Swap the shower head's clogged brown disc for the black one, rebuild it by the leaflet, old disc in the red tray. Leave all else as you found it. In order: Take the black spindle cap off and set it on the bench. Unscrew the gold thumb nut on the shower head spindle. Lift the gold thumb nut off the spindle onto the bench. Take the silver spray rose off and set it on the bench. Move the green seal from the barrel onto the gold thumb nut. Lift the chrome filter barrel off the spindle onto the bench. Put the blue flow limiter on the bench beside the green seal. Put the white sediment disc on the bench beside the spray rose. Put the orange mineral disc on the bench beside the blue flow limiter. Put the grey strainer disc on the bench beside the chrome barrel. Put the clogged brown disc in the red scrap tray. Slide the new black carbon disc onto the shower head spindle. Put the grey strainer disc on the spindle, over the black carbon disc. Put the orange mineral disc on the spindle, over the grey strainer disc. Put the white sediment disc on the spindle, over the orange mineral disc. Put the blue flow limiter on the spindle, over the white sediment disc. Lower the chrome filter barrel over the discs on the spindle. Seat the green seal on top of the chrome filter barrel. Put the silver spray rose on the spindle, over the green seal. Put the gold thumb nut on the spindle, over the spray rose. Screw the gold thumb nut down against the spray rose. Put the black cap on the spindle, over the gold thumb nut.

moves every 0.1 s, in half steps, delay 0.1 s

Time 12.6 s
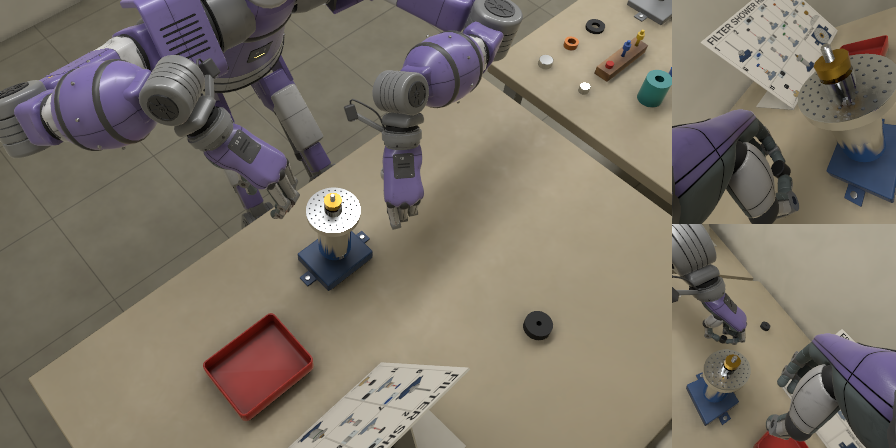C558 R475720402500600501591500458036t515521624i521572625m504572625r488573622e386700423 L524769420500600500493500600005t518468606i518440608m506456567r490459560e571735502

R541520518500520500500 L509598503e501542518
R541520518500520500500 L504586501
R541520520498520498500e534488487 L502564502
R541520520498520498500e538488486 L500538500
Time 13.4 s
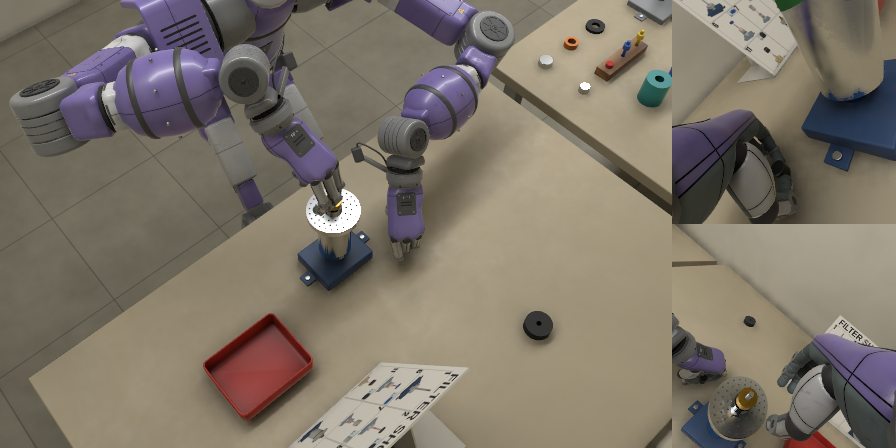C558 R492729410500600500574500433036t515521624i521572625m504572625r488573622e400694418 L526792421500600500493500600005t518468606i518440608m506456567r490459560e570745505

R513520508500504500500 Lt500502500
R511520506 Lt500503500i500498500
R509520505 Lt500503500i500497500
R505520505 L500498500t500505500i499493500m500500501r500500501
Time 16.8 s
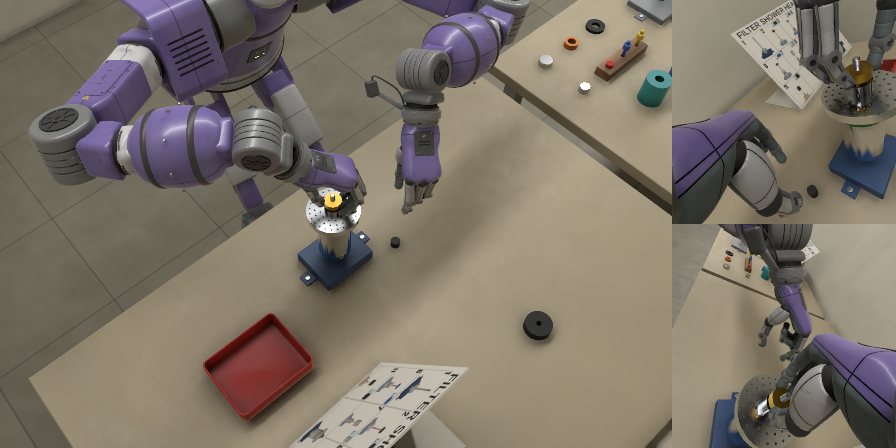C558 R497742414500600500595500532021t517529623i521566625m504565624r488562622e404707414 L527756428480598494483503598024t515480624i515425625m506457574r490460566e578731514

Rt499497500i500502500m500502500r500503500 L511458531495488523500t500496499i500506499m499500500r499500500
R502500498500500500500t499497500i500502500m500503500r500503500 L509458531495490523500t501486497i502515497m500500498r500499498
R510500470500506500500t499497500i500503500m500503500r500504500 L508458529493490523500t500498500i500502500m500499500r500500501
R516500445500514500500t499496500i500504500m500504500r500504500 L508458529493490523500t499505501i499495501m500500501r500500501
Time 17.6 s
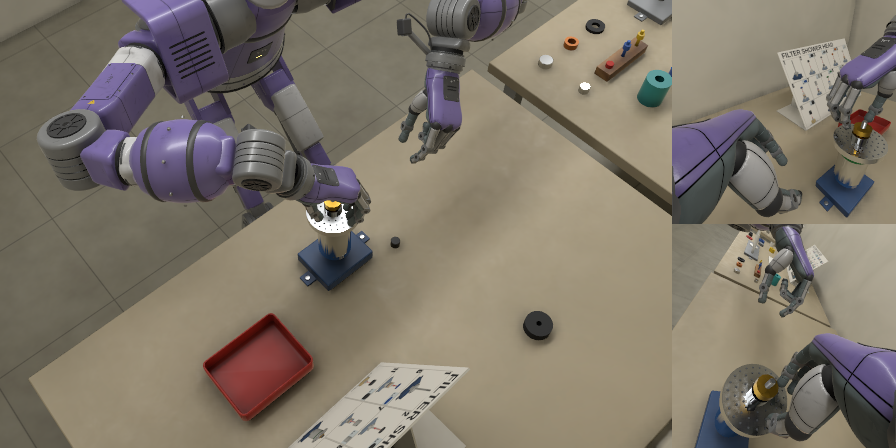C558 R495742410501600500597499525037t516522624i521576626m504571625r488571622e399706415 L530737440451585480466502594020t515478624i515428625m506456574r490460566e583729533

R494500592500516502500i500494499m501500500e481492509 L508464525495490519500
R515500573500516502500 L503474520496492515500
R534500521502516500500 L501486510499496508500
R540500472502516500500
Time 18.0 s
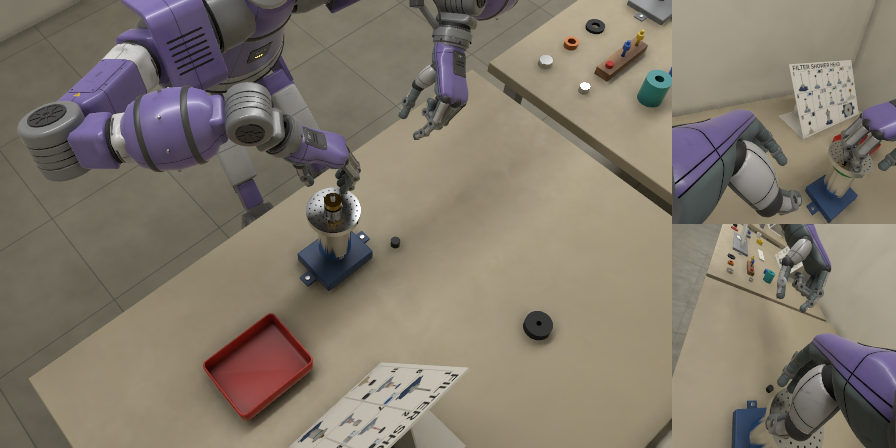C558 R495741426500600499599500512036t516522624i521572625m504572625r487573622e399704416 L531730445442577473459501591021t515478624i515428625m506456574r490460566e583728539

R530502431500516500500
R512500407500516500500
R487500415500518500500t499500500
R472500433498518498500e478516503
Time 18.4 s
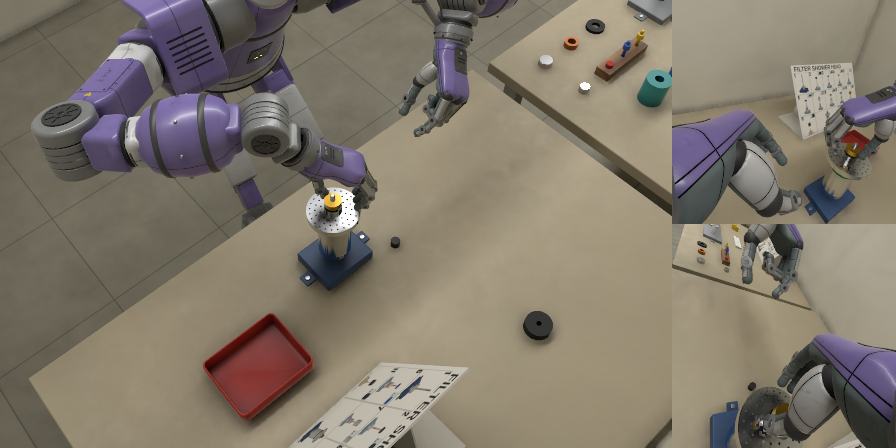C558 R500741412500600501600500500041t521516625i521572625m504572625r487573622e402703415 L531730445442577474459500591021t515478624i515428625m506456574r490460566e583728539

R467500485500516500500e467510509
R469500535500516500500e460502514
R487498577498516500500
R510500594498518500500
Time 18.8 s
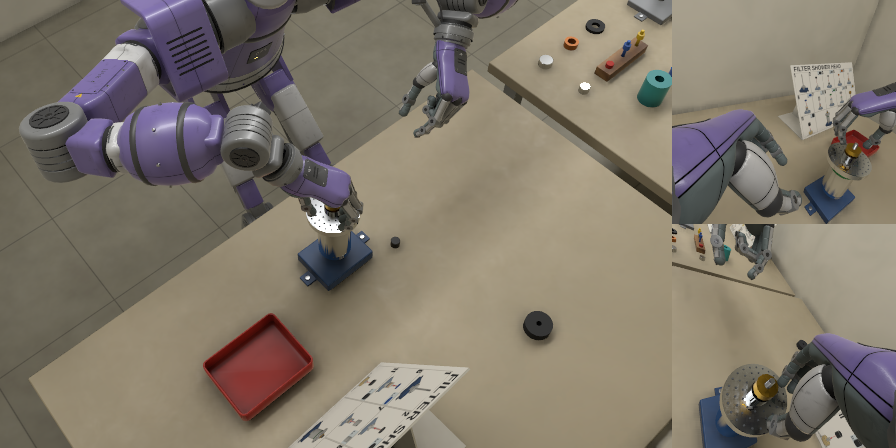C558 R494741411501600500599499487038t515521624i520576626m504572625r487573622e396704417 L531730445442577474459500591021t515478624i515428625m506456574r490460566e583728539

R529502587500516502500
R539500561502516500500m500495499
R538500508502516500500m500499500
R528500459500516500500e529498492
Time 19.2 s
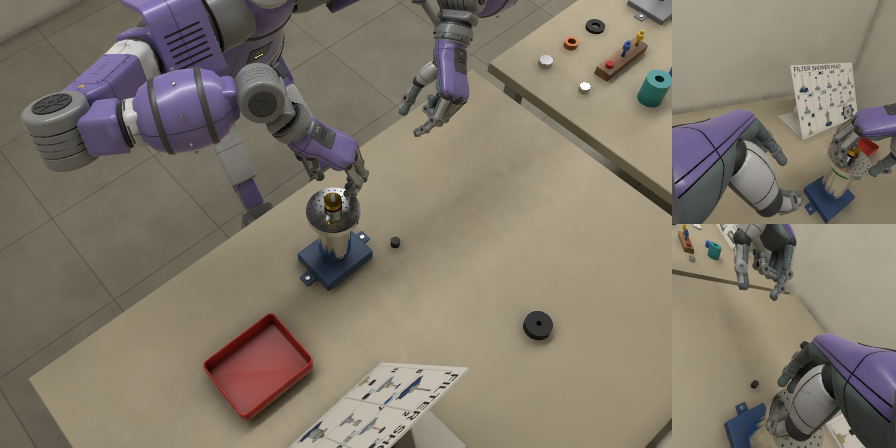C558 R500741426500600500597500474036t515521624i521572625m504572625r487573622e404698416 L531730445442577474459500591021t515478624i515428625m506456574r490460566e583728539

R501500425500516500500e499514496
R474500411500516500500e472520502
R456500426500518500500
R450500449498518500500 L500500500
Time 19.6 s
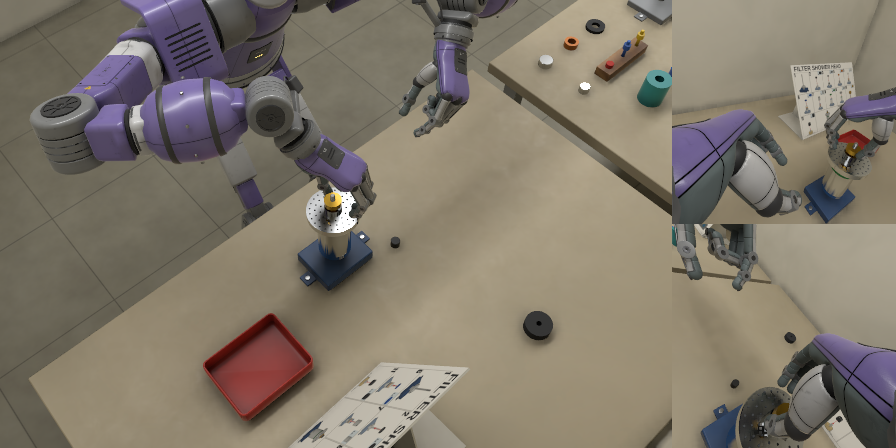C558 R499741411500600500593500462041t520516625i521572625m504572625r487573622e400701416 L531730445442577474459500591021t515478624i515428625m506456574r490460566e583728539

R465500499500516500500
R484500545500516500500
R517498572498516500500
R545500584498516500500e561466489
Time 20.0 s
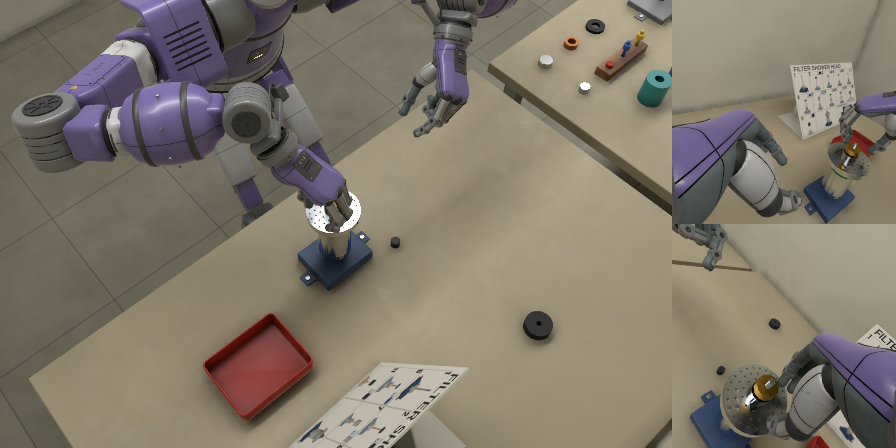C558 R493741413500600500587500450038t515521624i520576626m504572625r487573622e398699418 L531730445442577474459500591021t515478624i515428625m506456574r490460566e583728539

R559502570500516502500e581466486
R559500542502516502500e581470490
R540498494502516500500
R511500454500516500500
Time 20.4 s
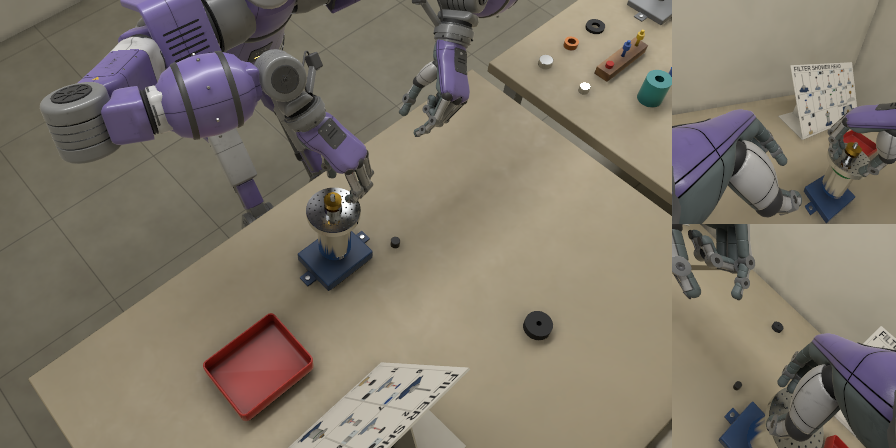C558 R505741424500600500580500440036t515521624i521572625m504572625r487573622e413693416 L531730446442577474459500591021t515478624i515428625m506456574r490460566e583728539

R472502446500516500500
R445500456500516498500
R454500477500510498500
hold
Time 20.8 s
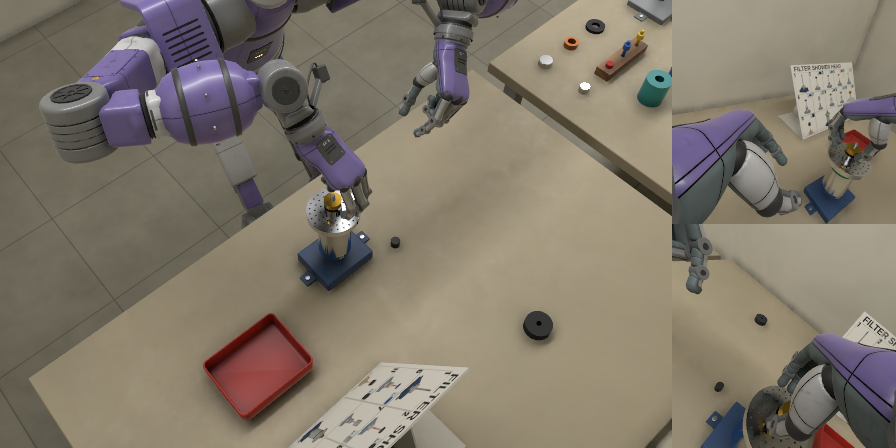C558 R498741414500600500572500431036t515521624i521572625m504572625r487573622e405695417 L531730445442577474459500591021t515478624i515428625m506456574r490460566e583728539

hold
hold
R476498475e476514504
R456498460e456528507
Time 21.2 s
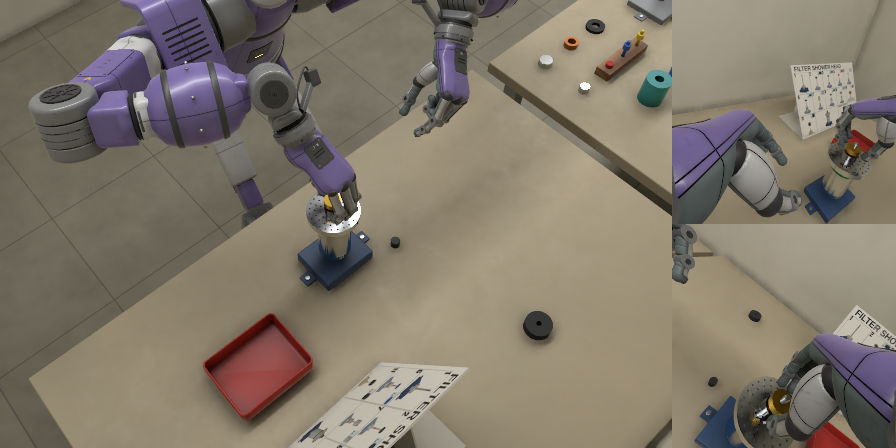C558 R497741413500600500572500431036t515521624i521572625m504572625r487573622e402696417 L531730445442577474459500591021t515478624i515428625m506456574r490460566e583728539

R471500492e473512506
R502500538e508492501
R540500565
R563500571
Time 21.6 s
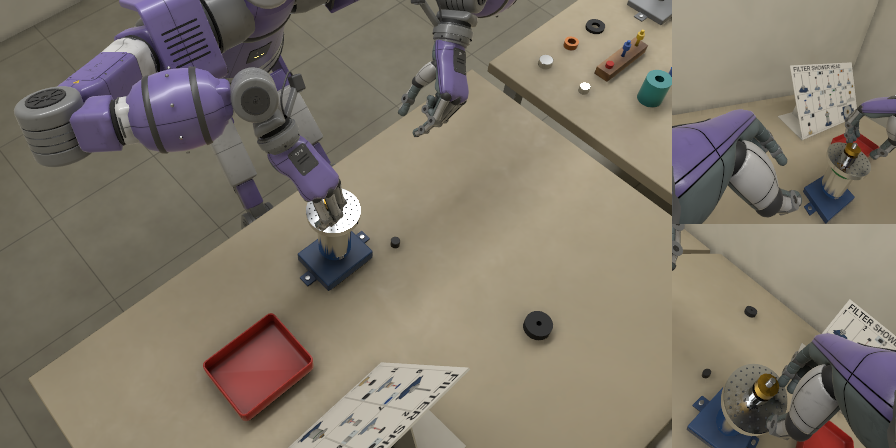C558 R493741414501600500572499430038t515521624i520577626m504572625r487573622e402696417 L531730445442577474459500591021t515478624i515428625m506456574r490460566e583728539

R569500558i501494500
R561500531m500495499
R530500487m500499500e529504494
R497502452
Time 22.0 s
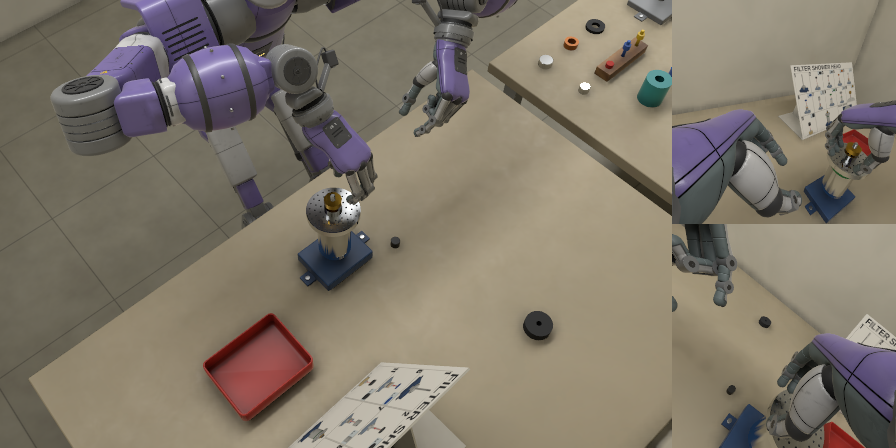C558 R506741423500600500572500431036t515521624i521572626m504572625r487573622e416691416 L531730446442577474459500591021t515478624i515428625m506456574r490460566e583728539

R461502431
R437500431500500500500
R432498452
R439500473e439526511
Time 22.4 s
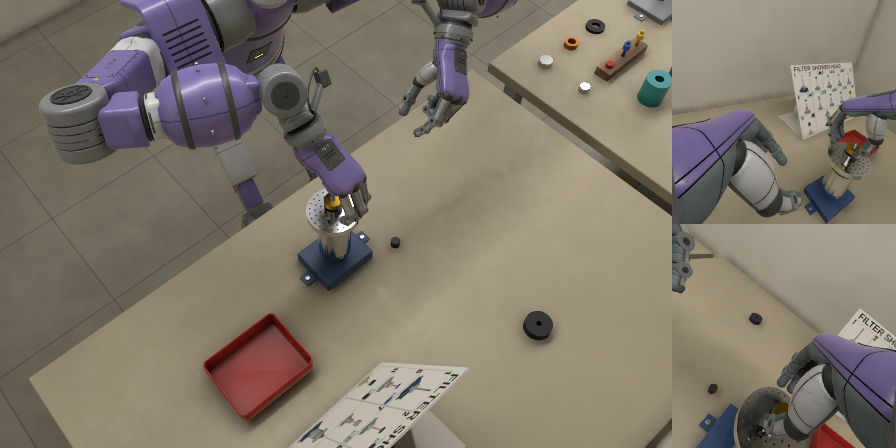C558 R497741410500600500572500431041t520516625i521572626m504572625r487573622e402696417 L531730446442577474459500591021t515478624i515428625m506456574r490460566e583728539

R470500513t497503500
R503500546t500501500
R539498569
R563500571
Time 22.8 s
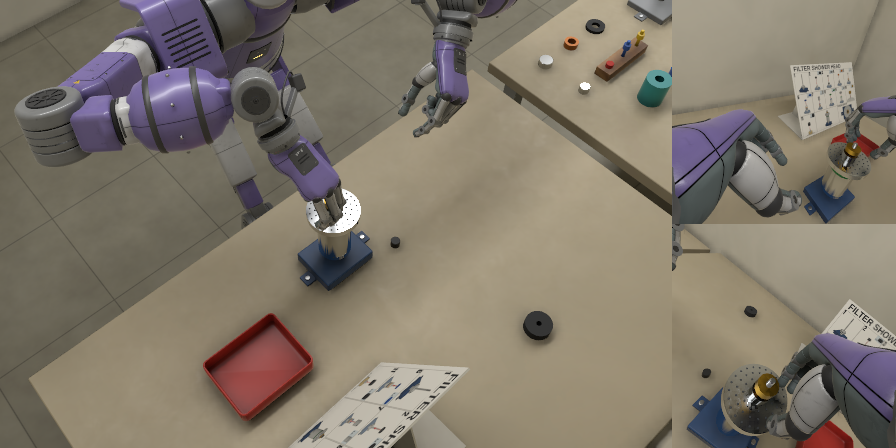C558 R493741414500600500572500430038t515521624i520577626m504572625r487573622e402695417 L531730445442577474459500591021t515478624i515428625m506456574r490460566e583728539

R569502558e585472489
R561502531
R532500487
R497500452
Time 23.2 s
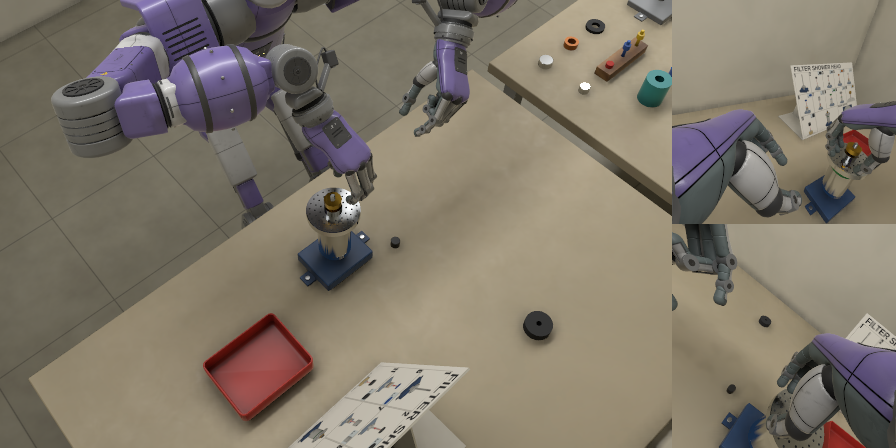C558 R506741423500600500572500431036t515522624i521572626m504572626r487573622e416691416 L531730446442577474459500591021t515478624i515428625m506456574r490460566e583728539

R462500433
R437500431e426532505
R432498452e427532509
R439500473t492504500
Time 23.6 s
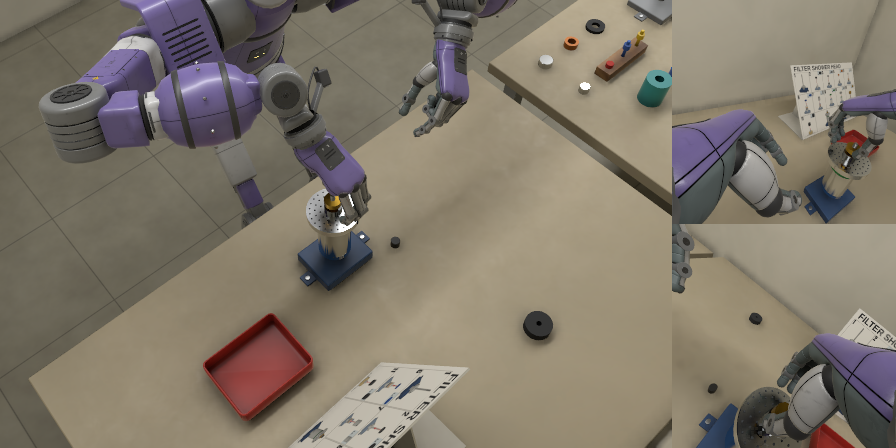C558 R497741410500600500572500431041t520516625i521572626m504572626r487573622e402697417 L531730446442577474459500591021t515478624i515428625m506456574r490460566e583728540

R470502513
R503500548t499501500
R539498569
R563500571t501500500e579468488
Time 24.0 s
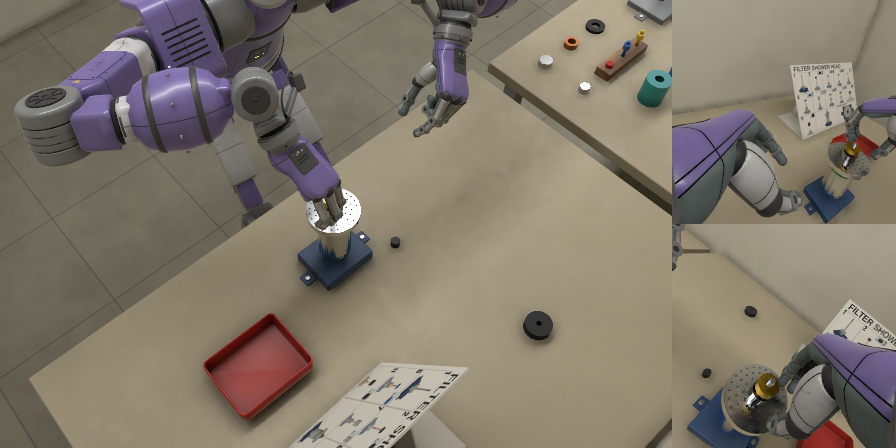C558 R493741414500600500572500430038t514521625i520577626m504572626r487573622e402695417 L531730445442577474459500591021t515478624i515428625m506456574r490460566e583728539

R571502558i501493499e587474489
R561500531i500499500
R530498487
R497500452
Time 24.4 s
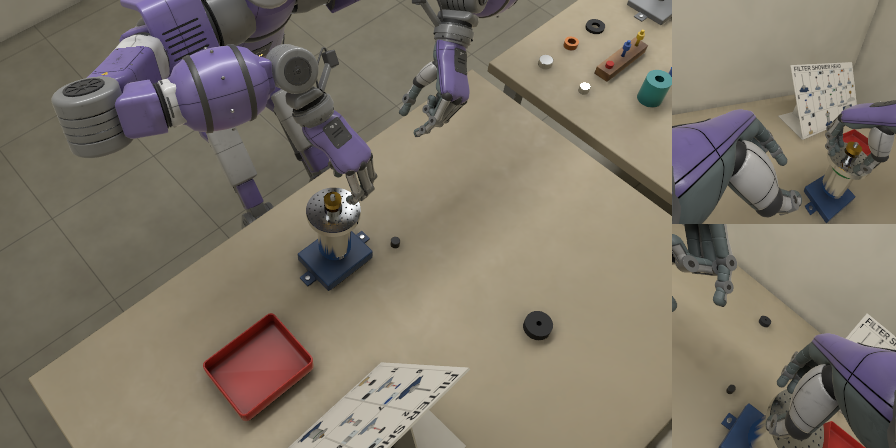C558 R506741423500600500572500431036t515521625i521572626m504572626r487573622e416691416 L531730446442577474459500591021t515478624i515428625m506456574r490460566e583728539

R462502433
R439500430
R432498452e427532509
R439500473t493505499
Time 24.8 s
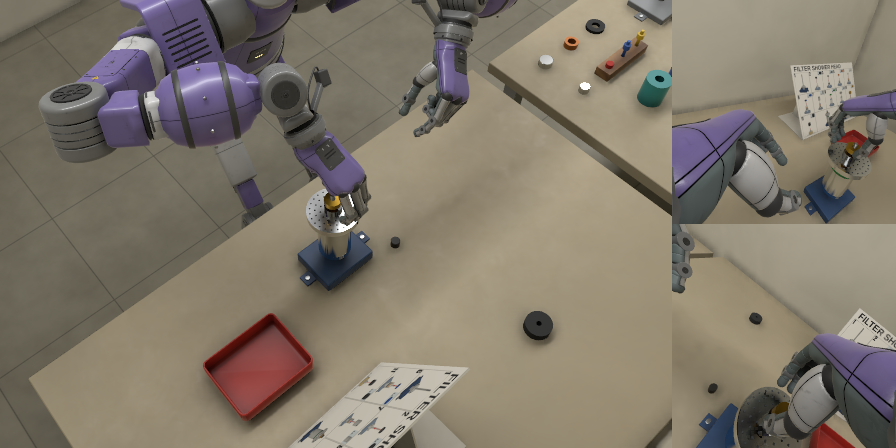C558 R498741410500600500572500431041t520516625i521572626m504572626r487573622e402697417 L531730446442577474459500591021t515478624i515428625m506456574r490460566e583728539

R469502511
R503500548
R539498569t500499500
R563500571t500499500i500499499
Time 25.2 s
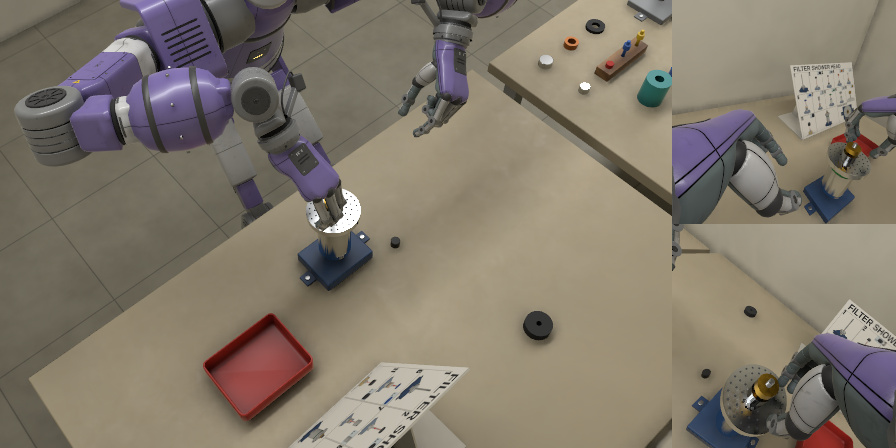C558 R493741414500600500572500430038t515522624i520577626m504572626r487573622e403695417 L531730445442577474459500591021t515478624i515428625m506456574r490460566e583728539

R569502556i501493499e583474489
R561500531i500498500m501495499
R530500487
R497500456i500501500
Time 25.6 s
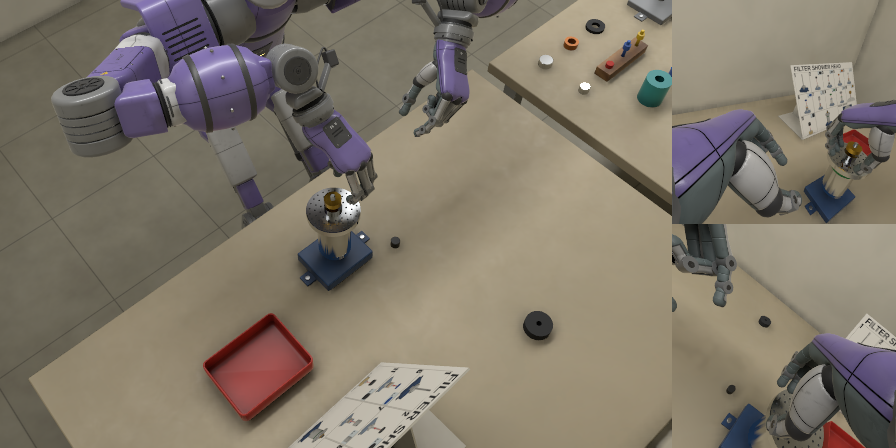C558 R506741423500600500572500431036t515521624i521572626m504572625r487573622e416691416 L531730446442577474459500591021t515478624i515428625m506456574r490460566e583728539

R460500451
R440500463m499500500
R457498480
hold
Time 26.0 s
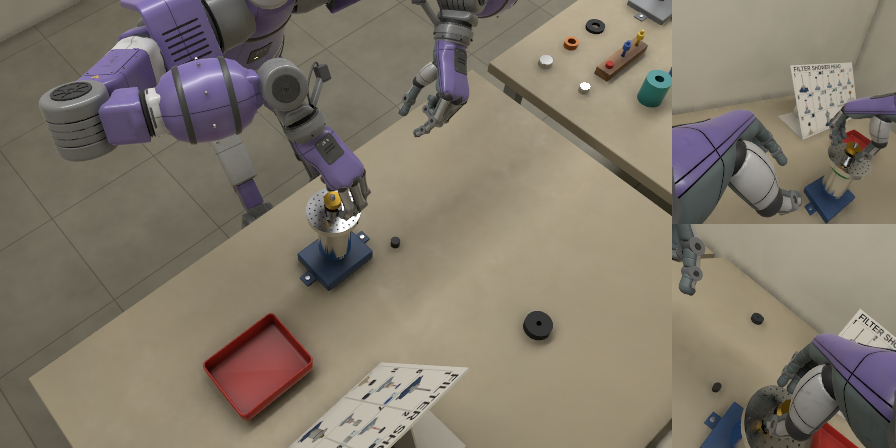C558 R498741414500600500572500431036t515521624i521572625m504572625r487573622e405695417 L531730445442577474459500591021t515478624i515428625m506456574r490460566e583728539

R500500500
hold
R495500497
R474500476e474518502
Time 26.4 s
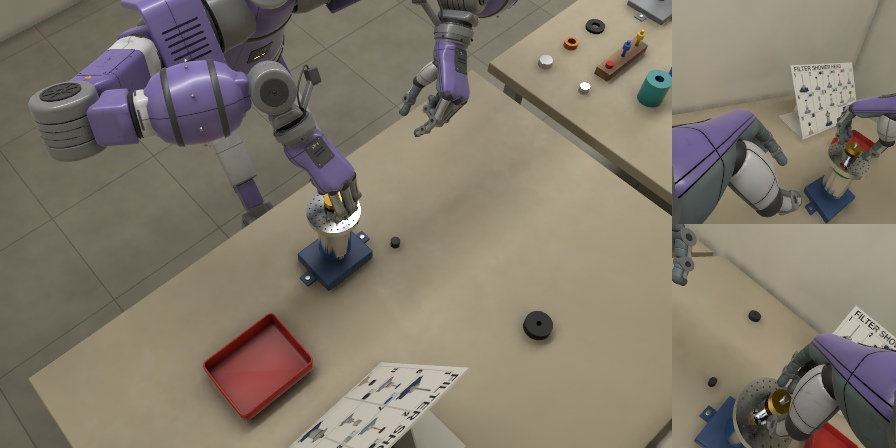C558 R497741414500600500572500431036t515521624i521572625m504572625r487573622e404695417 L531730445442577474459500591021t515478624i515428625m506456574r490460566e583728539

R458500462e455524507
R473502492e471510506
R504500538e508490501
R540498567e549478491
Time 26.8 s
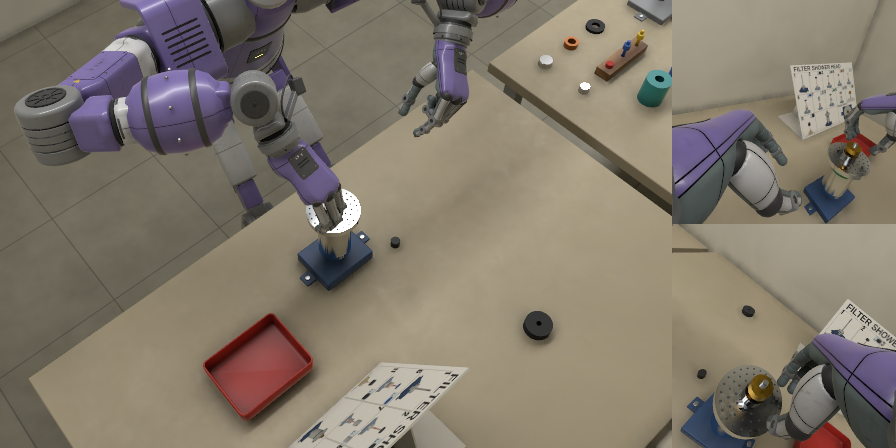C558 R492741411500600500572500431036t515521624i521572625m504572625r487573622e399697418 L531730445442577474459500591021t515478624i515428625m506456574r490460566e583728539

R563500571
R569502556i500493499
R559500530i500498500m501495499
R530500487
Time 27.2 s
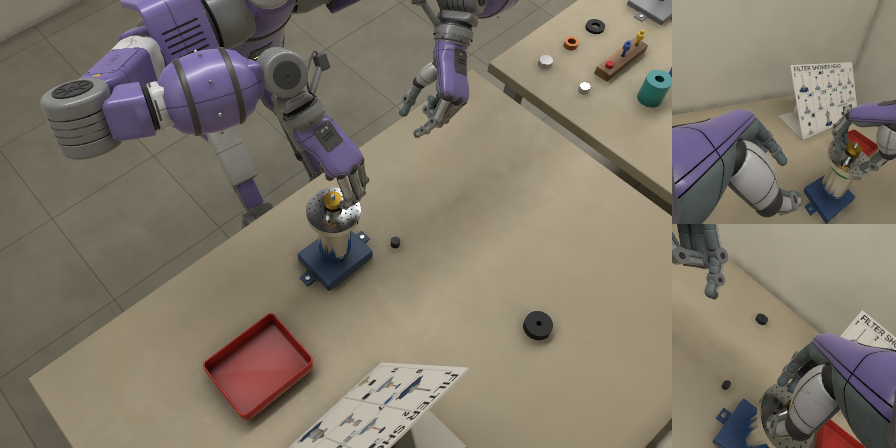C558 R504741423500600500572500431036t515521624i521572625m503572626r487574622e415691416 L531730445442577474459500591021t515478624i515428625m506456574r490460566e583728539

R499500452
R462500433m500501500e447528498
R437500433e428536503
R432500450
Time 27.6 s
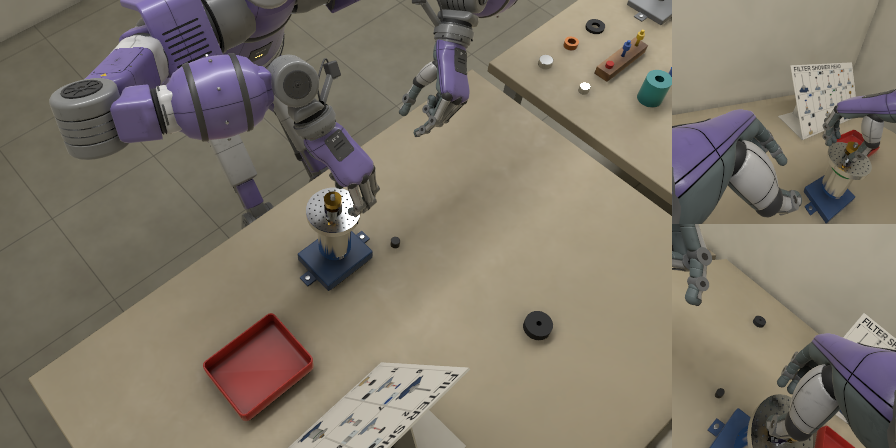C558 R501741413500600501572500431037t518520625i521572626m504572625r487573622e407695416 L531730445442577474459500591021t515478624i515428625m506456574r490460566e583728539

R439500471t494505500
R470500513t497504500
R503500548t499501500
R539500569
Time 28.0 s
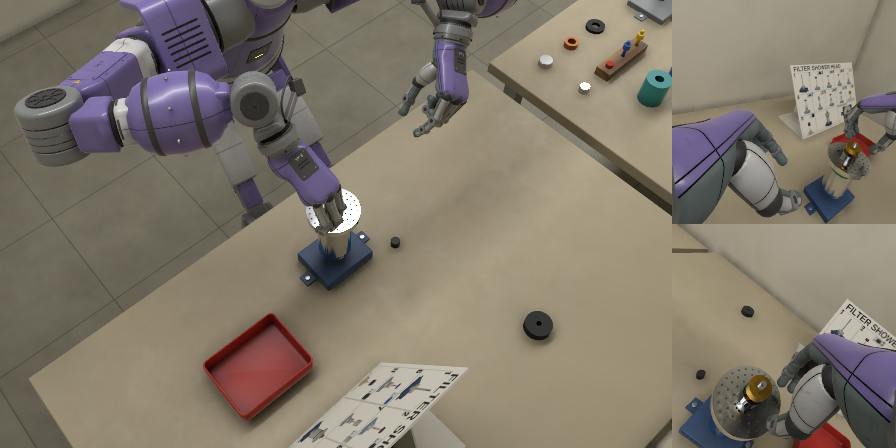C558 R492741411500600500572500431036t515522625i521572626m504573626r487573622e399697418 L531730445442577474459500591021t515478624i515428625m506456574r490460566e583728539

R563500571t501500500e579468488
R569500556e583474489
R561500531m501494499e570484494
R530500487m500498500
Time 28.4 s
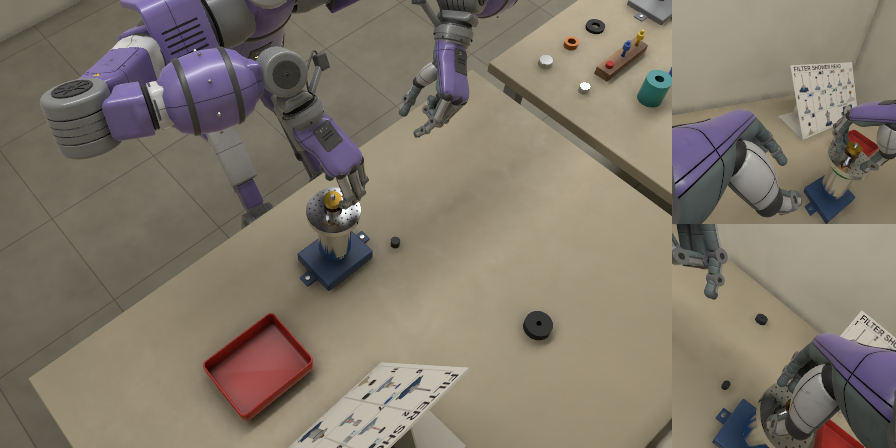C558 R504740423500600500572500431036t515521625i521572626m504573626r487574622e415691416 L531730445442577474459500591021t515478624i515428625m506456574r490460566e583728539

R497500452
R462500433
R437500431
R432500452
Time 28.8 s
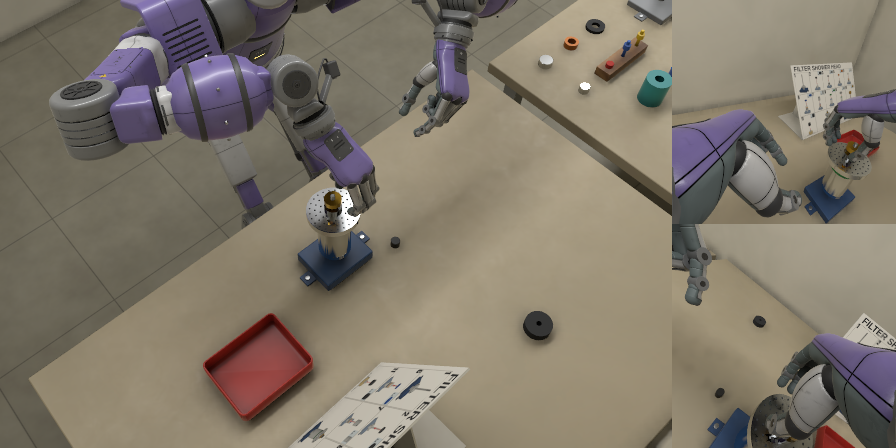C558 R501740413500600501572500431037t519520625i521572626m504572626r487573622e406695416 L531730445442577474459500591021t515478624i515428625m506456574r490460566e583728539

R439500473t492504499e437524512
R470500513t497503499e473512506
R503500548t499501500e508494499
R541500569e549472493
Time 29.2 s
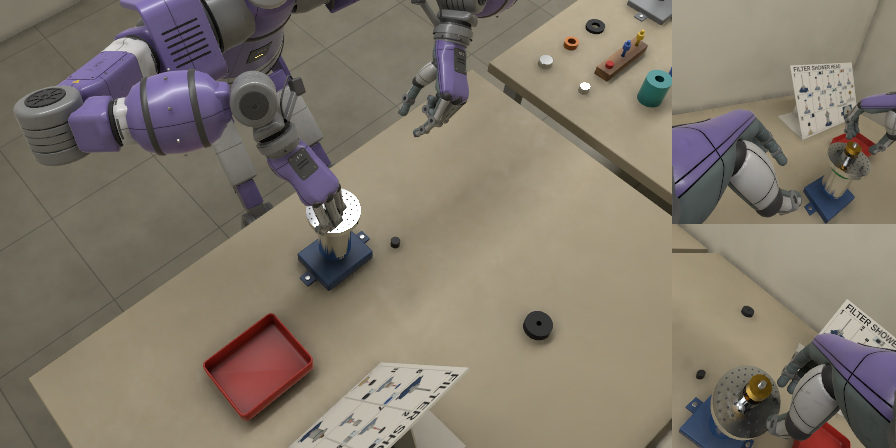C558 R492740411500600500572500431035t515522624i521572626m504572626r487573622e399697418 L531730445442577474459500591021t515478624i515428625m506456574r490460566e583728539

R563500571e579464490
R567502557i500494499e584470491
R559502528m501496499e568482494
R530500485e528500496
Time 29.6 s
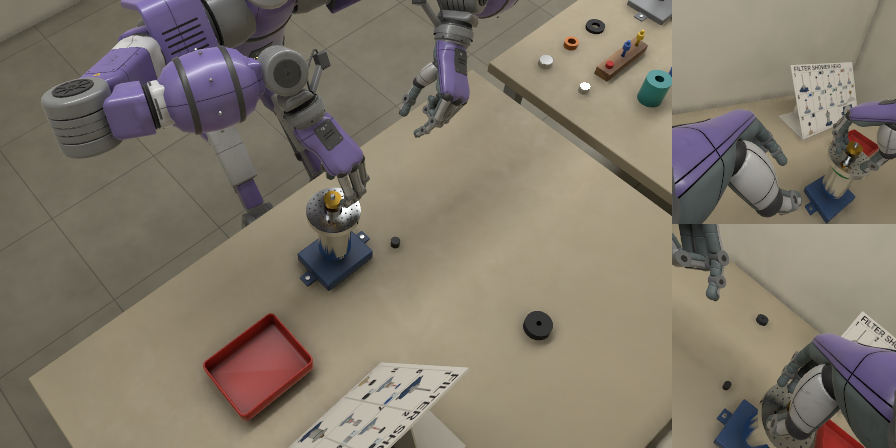C558 R504740423500600500572500431035t515522625i521572625m504572626r487574622e415691416 L531730445442577474459500591021t515478624i515428625m506456574r490460566e583728539

R497500454i500501500m500500499
R460500451m500501500
R440498465
R455498483
